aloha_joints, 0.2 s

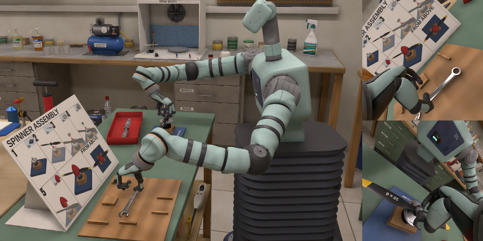R joints 84 32 -55 70 159 -131 -47, 496 -63 85, 0 1 -100, -89 45 1, 4, tips 14 27 90, 15 51 92, 5 36 62. L joints 35 62 -3 79 90 -81 14, 587 464 45, 1 0 -100, -98 20 -1, 14, tips 14 -21 90, 14 -58 92, 5 -37 62. Torso joints 199. Base. Camera 415 1499 683, 1 -93 -36, -100 -1 -1
[0.617, 1.082, -0.059, 1.385, 1.568, -1.407, 0.242, 0.18, 0.014, -0.021, 0.090, 0.014, -0.058, 0.092, 0.005, -0.037, 0.062, 1.458, 0.564, -0.967, 1.216, 2.779, -2.285, -0.829, 0.05, 0.014, 0.027, 0.090, 0.015, 0.051, 0.092, 0.005, 0.036, 0.062, 0.199, 0.000, 0.000, 0.000]

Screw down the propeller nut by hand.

[0.618, 1.082, -0.059, 1.386, 1.567, -1.407, 0.243, 0.18, 0.014, -0.020, 0.090, 0.014, -0.058, 0.092, 0.005, -0.037, 0.062, 1.409, 0.607, -0.919, 1.291, 2.672, -2.141, -0.752, 0.03, 0.014, 0.027, 0.090, 0.015, 0.047, 0.092, 0.005, 0.036, 0.062, 0.199, 0.000, 0.000, 0.000]
